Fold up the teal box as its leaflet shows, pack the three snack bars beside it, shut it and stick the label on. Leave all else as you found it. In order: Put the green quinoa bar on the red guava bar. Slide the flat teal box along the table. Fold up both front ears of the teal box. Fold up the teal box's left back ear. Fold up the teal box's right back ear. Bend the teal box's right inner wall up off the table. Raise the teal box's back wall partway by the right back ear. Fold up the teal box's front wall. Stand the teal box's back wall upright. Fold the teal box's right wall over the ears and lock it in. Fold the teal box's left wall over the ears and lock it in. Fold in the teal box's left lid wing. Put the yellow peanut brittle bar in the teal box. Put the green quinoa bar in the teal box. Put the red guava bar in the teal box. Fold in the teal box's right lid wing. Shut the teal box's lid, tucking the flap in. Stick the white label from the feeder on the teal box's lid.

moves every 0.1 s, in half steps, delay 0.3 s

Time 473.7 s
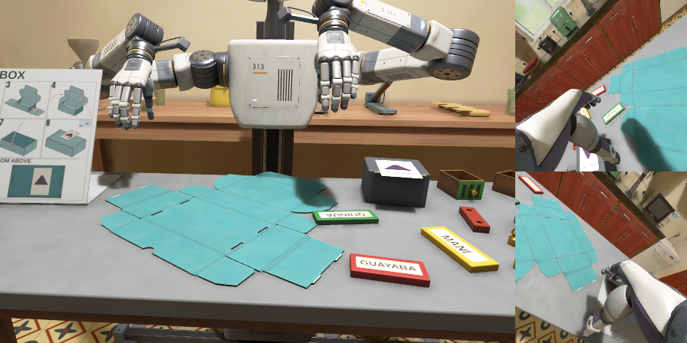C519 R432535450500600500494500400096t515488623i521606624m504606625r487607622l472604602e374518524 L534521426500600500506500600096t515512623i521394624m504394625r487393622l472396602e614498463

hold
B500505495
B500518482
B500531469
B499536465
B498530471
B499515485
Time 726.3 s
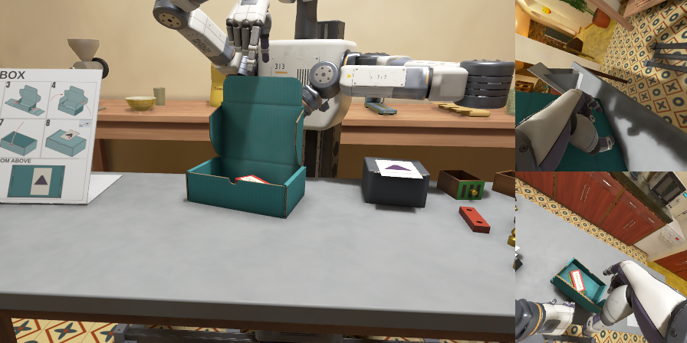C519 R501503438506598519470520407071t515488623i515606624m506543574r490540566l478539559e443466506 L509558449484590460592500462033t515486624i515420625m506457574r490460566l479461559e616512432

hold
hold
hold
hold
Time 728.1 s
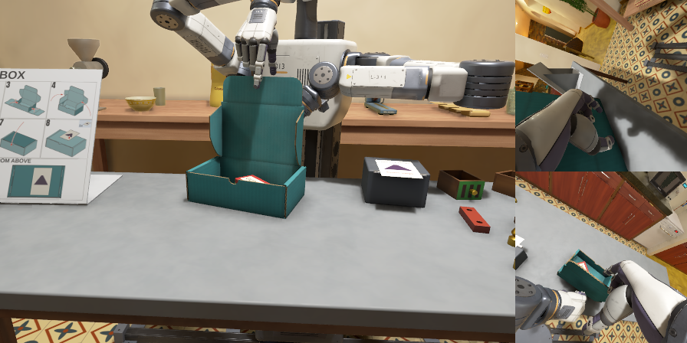C519 R504510445507598519467520408071t515488623i515606624m506543574r490540566l478539559e441468507 L508559449484590460592500462033t515486624i515420625m506457574r490460566l479461559e616512432

R503520500 L499500499
R492516482 L498500493499498501500
R487512471 L495500487
R485514464 L495502485499498501500
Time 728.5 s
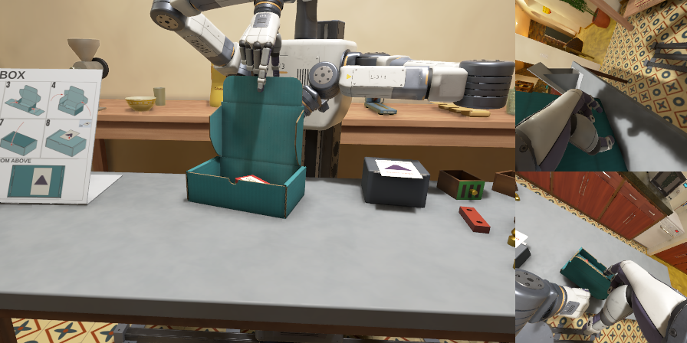C519 R506512448507598519467520408071t515488623i516606624m506543574r490540566l478539559e441468507 L508559449484590460592500462033t515486624i515420625m506457574r490460566l479461559e616512432

R484514462e505508491 L494502486497498500500
R484516462m499501501 L495502485496498502500
R484518462 L494500483496498502500
R484520462 L494500480496498502500
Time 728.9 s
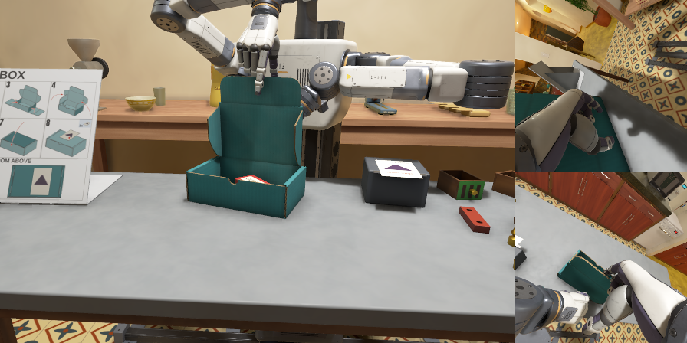C519 R505514443506598518467519407071t515488623i515606624m507543574r490540566l478539559e441470505 L508558447483590459593500463033t515486624i515420625m506457574r490460566l479461559e616513432

R486522462m500501501 L492500479496500502500
R488524464504498498500 L492502479496500502500
R488526466506498497500 L492502482496500502500
R487532471514500494500 L494500489
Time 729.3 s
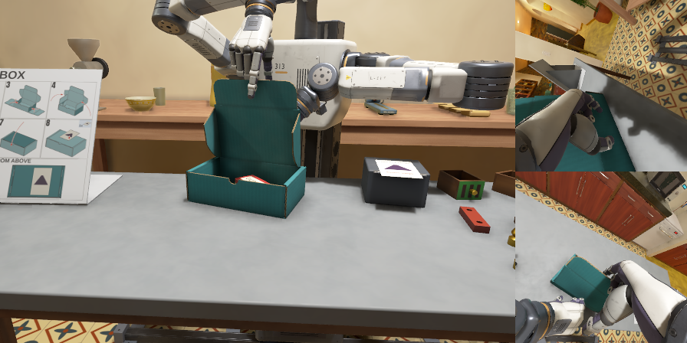C519 R501515435506598518467519407071t515488623i516606624m506543574r490540566l478539559e442471504 L507558444483588456593500464033t515486624i515420625m506457574r490460566l479461559e615513432

R488540475521500492500 L497500492
R490550476524500492500 Li499499500
R492556479521500492500m500499499
R491554478521500492500 L498502493499498501500i498499500
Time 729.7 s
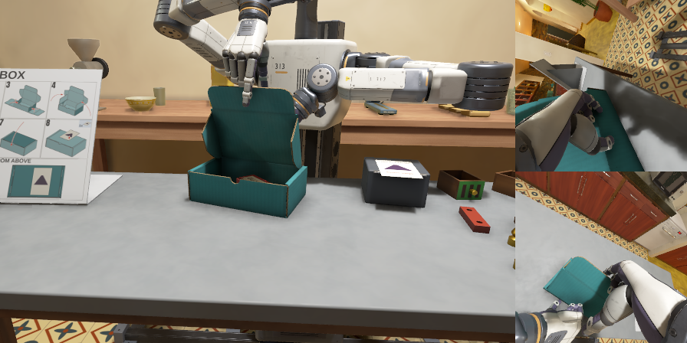C519 R499518429508597521468522408072t515488623i516606624m506544575r490540566l478539559e444475500 L505558441482587454593500464033t515487624i516420625m506457574r490460566l479461559e615513431

R490540479517500494500m500499498 Li498499500
R493526487510500496500 L500500497
hold
hold
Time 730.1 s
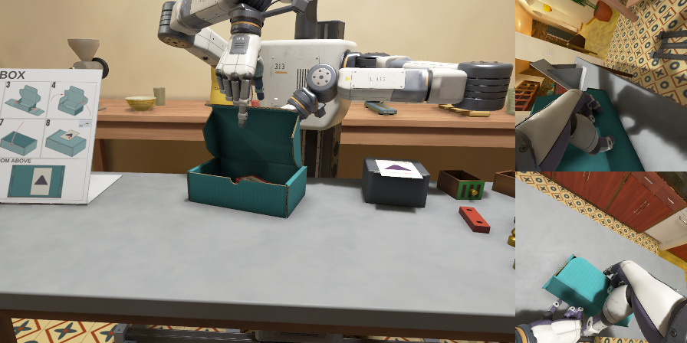C519 R497526424512593534469536412072t515488623i515606624m506544575r490540566l478539559e448481495 L505559441482587454593500464033t516487624i516420625m506457574r490460566l479461559e615513431

hold
Rm501499501
Li499501500
hold
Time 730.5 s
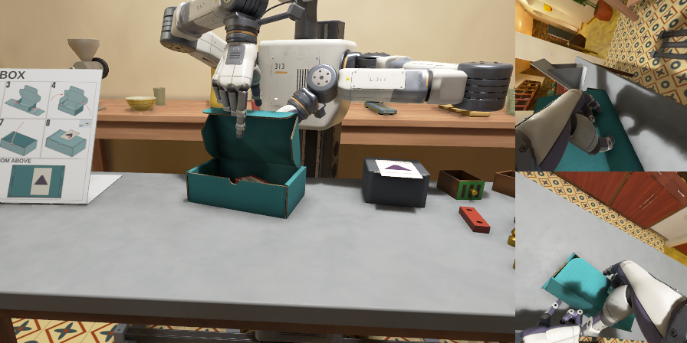C519 R496529422513592538470540413072t515488623i515606624m506544573r490540566l478539559e449484494 L505559441482587454593500464034t515487624i515419625m506457574r490460566l479461559e615513431

R500504500
R500516497504500498500m500501500 Li500501500
R498532496507500498500e506510494 Li500501500
R498542496500500500500
R497544494492500503500m499500501
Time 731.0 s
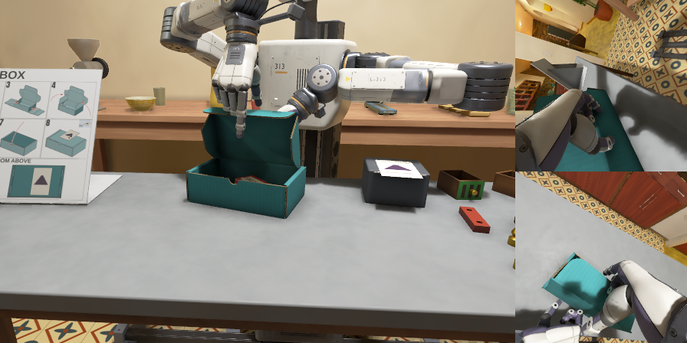C519 R496529422513592538470540413071t515488623i515606624m507543574r490540566l478539559e449484494 L505559441482587454593500464034t515487624i514419625m506457574r490460566l479461559e615513431

R496544490483500506500
R495544487479500508500 Li500501500
R493544485
R492544482499500499500m500501503
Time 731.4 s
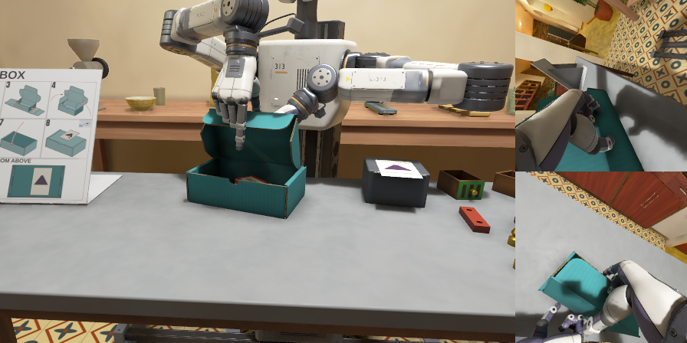C519 R496535421513592537470539413072t515488623i516606624m507543574r490540566l478539559e448486493 L505558440482587454593500464034t515487624i515420625m506457574r490460566l479461559e615513431

R492546479514500494500
R491546480524500492500m500501503
R495534487520500494500m500500503
Rm500500503
